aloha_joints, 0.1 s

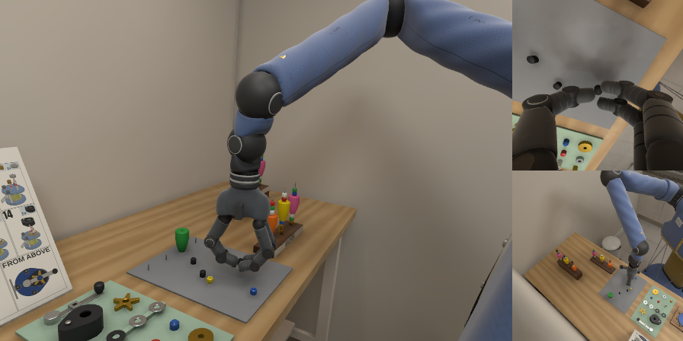R joints 118 6 -118 116 -56 15 -30, 587 111 37, 0 -1 -100, -67 -75 1, 5, tips 0 -15 159, 15 14 160, -15 10 160. Torso joints 626. Base. Camera 43 453 393, 81 -55 -22, -54 -84 7
[2.061, 0.101, -2.063, 2.028, -0.981, 0.259, -0.532, 0.03, 0.000, -0.015, 0.159, 0.015, 0.014, 0.160, -0.015, 0.010, 0.160, 0.626, 0.000, 0.000, 0.000]

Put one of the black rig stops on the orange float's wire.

[2.117, 0.148, -2.038, 2.032, -1.005, 0.327, -0.524, 0.02, 0.000, -0.015, 0.159, 0.015, 0.013, 0.160, -0.015, 0.011, 0.160, 0.626, 0.000, 0.000, 0.000]
